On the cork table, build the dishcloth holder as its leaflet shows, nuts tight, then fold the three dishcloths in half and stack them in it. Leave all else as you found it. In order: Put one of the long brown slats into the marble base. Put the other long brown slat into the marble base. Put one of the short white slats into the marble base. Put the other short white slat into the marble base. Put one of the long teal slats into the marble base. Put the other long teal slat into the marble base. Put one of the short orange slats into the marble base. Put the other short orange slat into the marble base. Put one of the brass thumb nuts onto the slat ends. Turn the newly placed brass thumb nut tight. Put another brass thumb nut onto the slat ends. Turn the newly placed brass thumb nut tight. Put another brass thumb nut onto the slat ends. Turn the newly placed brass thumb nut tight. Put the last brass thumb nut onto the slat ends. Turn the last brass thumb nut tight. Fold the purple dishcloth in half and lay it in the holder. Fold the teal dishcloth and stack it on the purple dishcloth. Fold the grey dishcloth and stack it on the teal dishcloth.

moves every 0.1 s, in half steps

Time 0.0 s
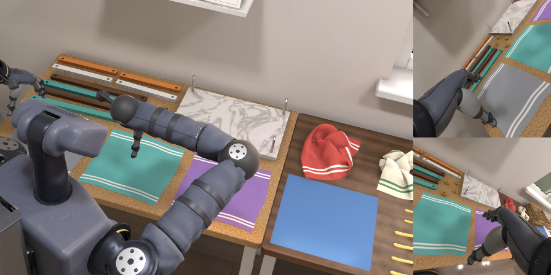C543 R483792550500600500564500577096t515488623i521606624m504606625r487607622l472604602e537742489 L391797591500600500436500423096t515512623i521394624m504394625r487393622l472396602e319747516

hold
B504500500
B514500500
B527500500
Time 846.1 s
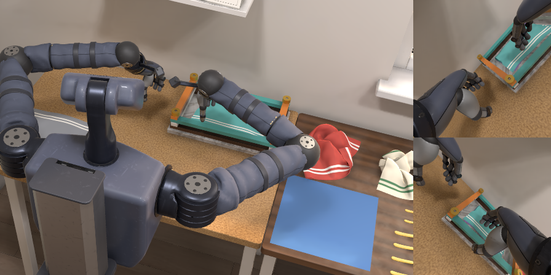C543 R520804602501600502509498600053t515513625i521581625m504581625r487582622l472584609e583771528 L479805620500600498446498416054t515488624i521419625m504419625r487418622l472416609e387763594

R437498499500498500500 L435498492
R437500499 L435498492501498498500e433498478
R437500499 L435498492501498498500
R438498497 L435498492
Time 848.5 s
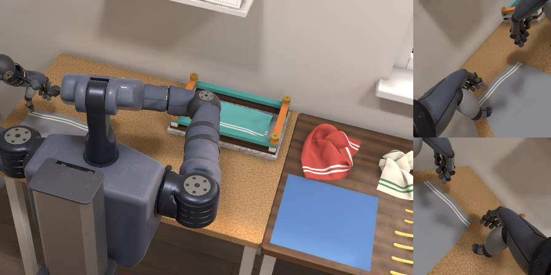C543 R439812594501600502507498600053t515513625i521581625m504581625r487582622l472584609e519769564 L394812609501600501449501414054t515488624i521419625m504419625r487418622l472416609e326769532

R448522485502500501500 L444520484e488504444
R455530480503500500500 L452530480502500501500e491500444
R462536474 L459538475503498500500e494500444
R466536475 L464538474e496498451
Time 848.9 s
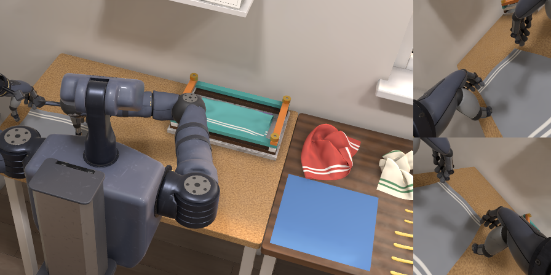C543 R429819590501600503507497600053t515513625i521581625m504581625r487582622l472584609e509772564 L384819604501600502450503414054t515488624i521419625m504419625r487418622l472416609e324769519

R471532479502500501500 L469532478e497498459
R478524485 L478524483500498500500e498500470
R486516489 L486518489
R494508495 L494510495
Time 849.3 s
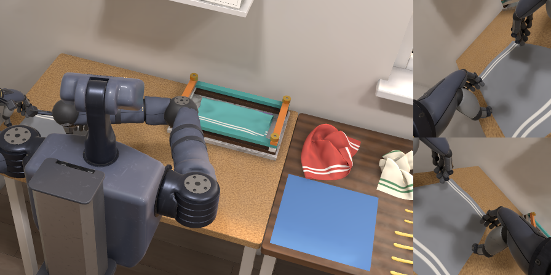C543 R425824587501600503507497600053t515513625i521581625m504581625r487582622l472584609e504775563 L379824601501600503450503413054t515488624i521419625m504419625r487418622l472416609e324769512

R498502499
hold
hold
R501502498 L501502498
R503508500 L501506498503500500500
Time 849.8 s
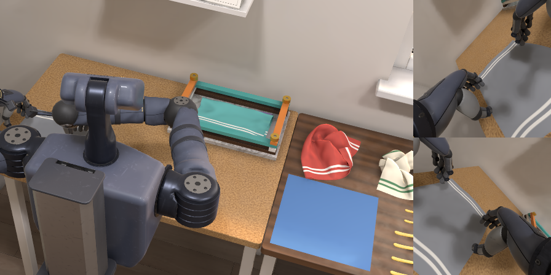C543 R425824587501600503507497600053t515513625i521581625m504581625r487582622l472584609e504775563 L379824600501600502450503413054t515488624i521419625m504419625r487418622l472416609e324769512

R503512500 L503510500
R501514498 L503514500
R501518498 L504520498500502500500
R501522498500502500500 L504522498501502498500
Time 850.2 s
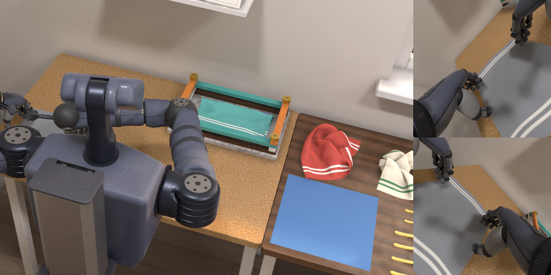C543 R425827587501600504507496600053t515513625i521581625m504581625r487582622l472584609e504777563 L380827600501600503450504414054t515488624i521419625m504419625r487418622l472416609e324769512

R501522498 L503520500
R501522498e500524497 L503522500
R503520500e502528497 L503520500
R502516501e498528496 L501516498
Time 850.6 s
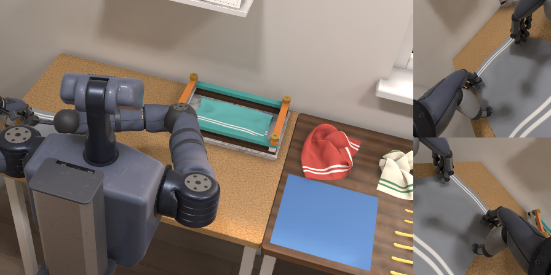C543 R426832586501600503508497600053t515513625i521581625m504581625r487582622l472584609e504781563 L381832600502600504449504414054t515488624i521419625m504419625r487418622l472416609e324769513

R500512500 L500512500
R500508497 L500508500
R500504500
hold
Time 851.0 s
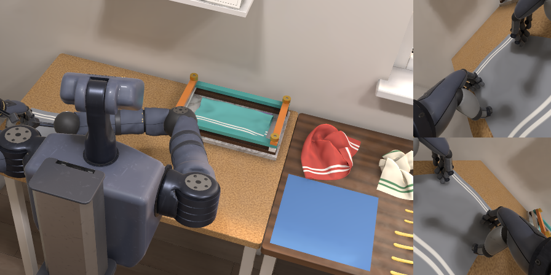C543 R426834586501600503508496600053t515513625i521581625m504581625r487582622l472584609e504783562 L381834600502600504450504414054t515488624i521419625m504419625r487418622l472416609e324768513

hold
L500500500
hold
R500502500 L500504500
R500506500 L501506498
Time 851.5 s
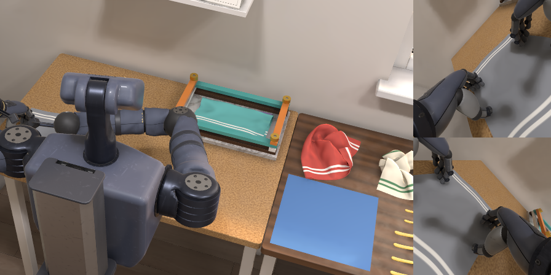C543 R425835587501600503508496600053t515513625i521581625m504581625r487582622l472584609e504783562 L381835600502600504450505414054t515488624i521419625m504419625r487418622l472416609e324768513

R501508498 L501508498
R501508498 L500508500
L500508500
hold
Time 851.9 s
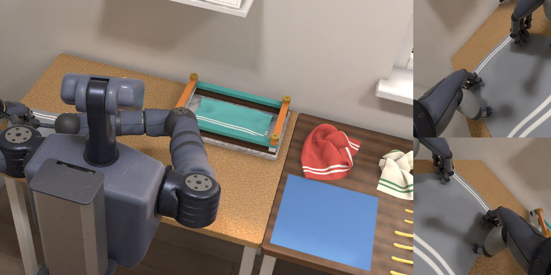C543 R426835586501600503508496600053t515513624i521581625m504581625r487582622l472584609e504784562 L381835600502600504450504414054t514488624i521419625m504419625r487418622l472416609e324768514

hold
R502508501t500498500 Lt502499501
hold
hold
Rt499498500
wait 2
R500508503t500504500i500495500m500495500r500495500l500496500 L500510503t501495500i500505500m500505500r500505500l500504500
R501508506t500505500 L501510506
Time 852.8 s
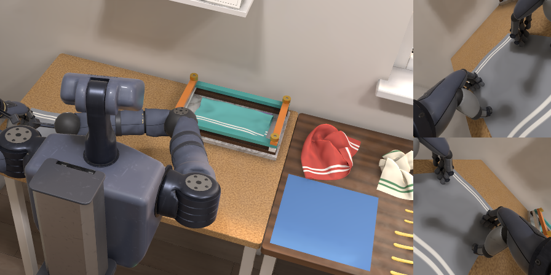C543 R426835586501600503508497600052t515513624i521580625m504580625r487581622l472583609e504784562 L381835600501600504449504414053t514488625i521420625m504420625r487419622l472417609e324768514

R502508507m500495500r500495500l500496500 L499510507t501495500i500505500m500505500r500505500l500504500
R504508511i500496500m500495500r500495500l500496500 L500508510t501500500i500505500m500505500r500505500l500504500
R506508512t500501500i500496500m500495500r500494500l500496500 L501508511i500505500m500505500r500505500l500504500
R506508512t500501500i500496500m500495500r500494500l500496500 L501508511t500499500i500505500m500505500r500505500l500504500
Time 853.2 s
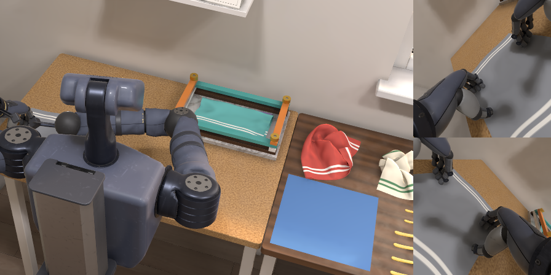C543 R426835587501600503507497600048t516511624i521574625m504573625r487574622l472577609e505784562 L381835601501600504450504414050t515492625i521427625m504427625r487426622l472422609e324769516

R506506512i500496500m500495500r500494500l500496500 L500508510t500499500i500505500m500505500r500505500l500504500
R504506511t499502500i500496500m500496500r500494500l500495500 L500508510t500499500i500505500m500505500r500505500l500504500
R503506512i500496500m500495500r500494500l500495500e501510498 L503508510i500505500m500505500r500505500l500505500
R504506514i500496500m500496500r500494500l500495500e502518497 L503508510t499497500i500505500m500505500r500506500l500505500
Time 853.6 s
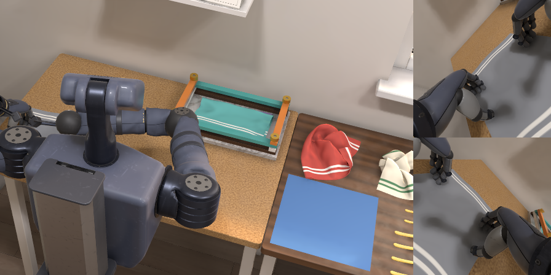C543 R426835589501600503507497600047t516506624i521569625m504568625r487567622l472572609e505784562 L382835603501600503450504414049t516497624i521433625m504433625r487432622l472427609e324769517

R506506512t499504500i500496500m500496500r500494500l500495500e502518497 L500508510t499497500i500505500m500505500r500505500l500505500
R506506512i500496500m500495500r500494500l500495500e502516497 L500508510i500505500m500505500r500506500l500505500
R506506512t499505500i500496500r500494500l500495500 L501508511t499496500i500505500m500505500r500506500l500506500
R506506512t499504500i500496500m500495500r500494500l500494500 L501508511i500505500m500505500r500506500l501506500
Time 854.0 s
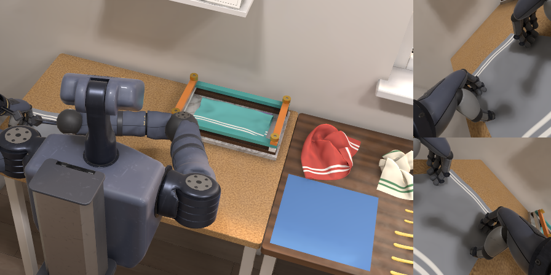C543 R426835590501600503507497600044t516504624i521564625m504562625r487559622l472566609e506787562 L382835604501600503450503414046t517500624i521439625m504439625r487439622l472434609e324769519

R506506512i500496500m500495500r500494500l500494500 L501506511t498497500i500505500m500505500r500506500l501506500
R506506512i500496500m500495500r500494500l500494500 L501506511i500505500m500506500r500506500l500506500
R506506512i500496500m500495500r500494499l501494500 L503508512i500505500m500506500r500506500l500506500
R506506512i500496500m500495500r500494499l501494500 L501508511i500506500m500506500r500506500l500506500
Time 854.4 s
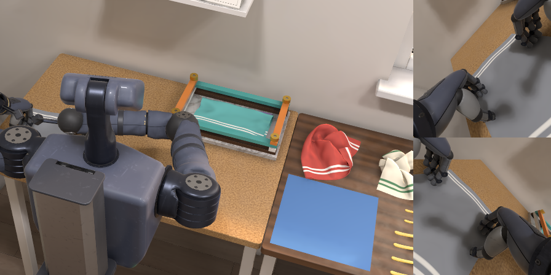C543 R427835591501600503507497600040t516503624i521559625m504556625r487552622l472558609e506787562 L383835605501600503450503414041t517501624i521445626m504446626r487447622l472441609e324769520

Ri500496500m500495500r500495500l500494500 Lt498497500i500506500m500506500r500506500l500506500
Ri500495500m500495500l500494500 Li500506499m500506500l500506500
Ri500495500m500495500l500494500 L499508504t499495500i500502499m500501499l500506500
Ri500495500m500495500 L498508503t500482500i499507497m501504497
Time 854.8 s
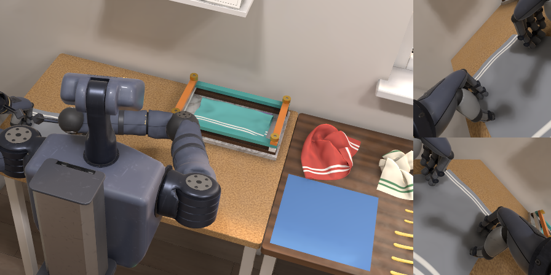C543 R427835592500600503508497600034t516504624i521554625m504551626r487547622l472551610e506787562 L383835606501600504449504414034t516501624i521452625m504451626r487452622l472449610e324769521

Ri500495500 Lt501468498i499512495m501506496
Ri500495499 Lt501459495i498516493m501508496
Rt499512500i500498499m500498499 Lt502457492i498514493m501509497
Rt500526498i499493497m500494497 Lt499489499i501493503m499496503
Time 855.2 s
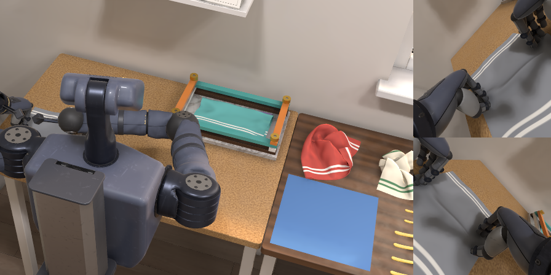C543 R427835592501600503507497600027t516506624i521548625m504549626r487547622l472549610e506787562 L382836606501600503450504414000t516474623i520464620m505459621r487453622l472451610e324769521

Rt502538494i499488495m501491496 Lt500485497i500497501m500498502
Rt503545488i498483492m501490494 Lt502473492i499505497m501501500
R500502503500500500500t503534488i498486493m501494496 L500502503500500500500t503468488i498511494m501506497
Rt502530489i496489494m500495497
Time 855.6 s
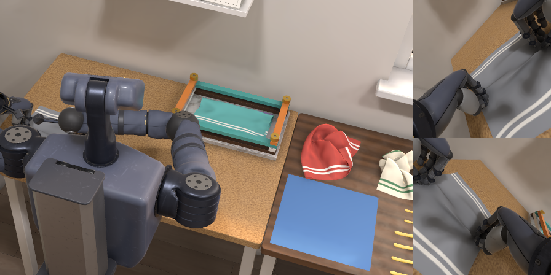C543 R427836592501600503508497600000t516529623i521543623m505542622r487547622l472549610e506787562 L383836606501600504450504414000t515465622i521457623m505458623r487453622l472451610e324769521

Ri497486493
Rt503529489 Lt504475489
R500500500t503529488
hold
hold
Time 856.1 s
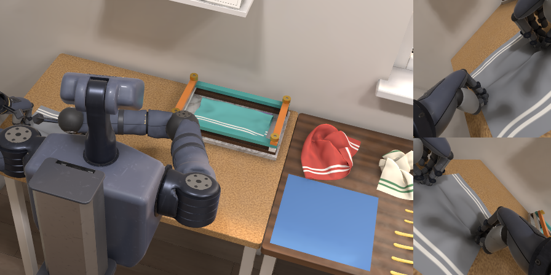C543 R427835592501600503507497600000t515531623i521544623m505542623r487547622l472549610e506787562 L383836606501600504449504414000t515463622i521456623m506458623r487453622l472451610e324769521

R500496500 L500496500
R500494500 L500490500t503485494i499504498m499498500r499494501l498494501
R500492500 L500486500t501504500i501486502m498481503r499483501l497481502
R501492498 L500484500t500520503i501469503m500469503r499472501l500472500
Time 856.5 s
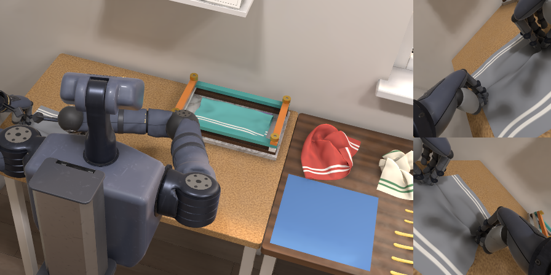C543 R427834592501600503507497600000t515531623i521544623m505542623r487547622l472549610e506786562 L383834606501600504449504414000t515463622i522450625m505448625r486442623l469440611e324769520

R501492498 L500484500t500523502i500469501m499471502r500473500l502475499
R500492500 L501484498t500519502i499481500m500482500r501485499l503485498
R500492500 L500486500i499490499m499490499r501493498l502493499
R500492500 L500490500
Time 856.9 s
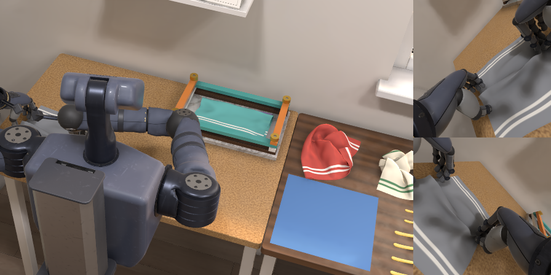C543 R427832592501600503507497600000t515531623i521544623m505542623r487547622l472549610e506785562 L382830606501600504450504414047t515485624i521423625m504423625r487421622l473419610e324769519

Lt500501500
hold
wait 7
L502500501
L505502504499500502500
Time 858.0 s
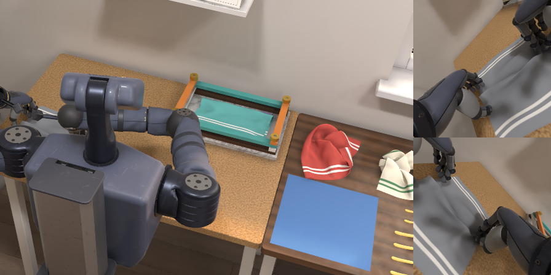C543 R427832592501600503507497600000t515531623i521544624m505542623r487547622l472549610e506785562 L383830606501600504450504414050t515486624i521421625m504421625r487420621l473419610e324769520

L506504505
L505504507497502500500
L503508505
L503512502
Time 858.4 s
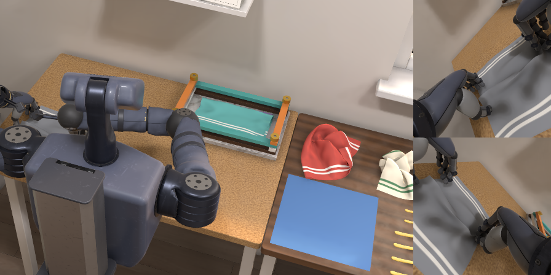C543 R427832592501600503507497600000t515531623i521544624m505542623r487547622l472549610e506785562 L384832608501600502449502414050t515486624i521421625m504421625r487420621l473419610e324769522

L503512500
L501510498
L500508500
L500506500
